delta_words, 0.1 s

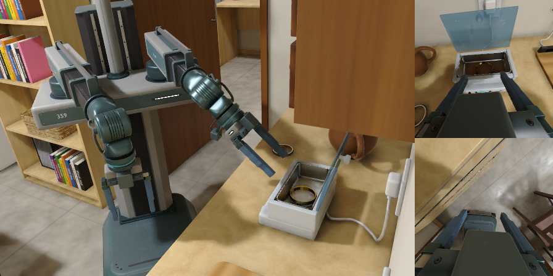R -233 581 700, 0 100 0, -97 0 -26, 80. L 125 500 750, 66 66 -37, -49 0 -87, 78. Camera 625, -4 49 87, 100 9 0

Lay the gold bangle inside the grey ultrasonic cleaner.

R right 0 L left 41 up 6 away 24 tipnear 1 tipright 2 open 2
